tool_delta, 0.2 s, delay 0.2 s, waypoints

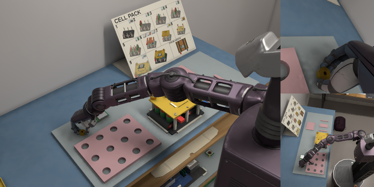R -259 823 757, 0 100 0, -96 0 27, 18, tips 13 24 104, 20 55 106, 5 54 105, -8 34 53, -18 34 48. Base. Camera 1708, -3 65 76, 100 4 0

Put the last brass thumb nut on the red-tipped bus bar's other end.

R475417461500500471486t501511497i499494498m500494498r500500496l500501496 B500500500
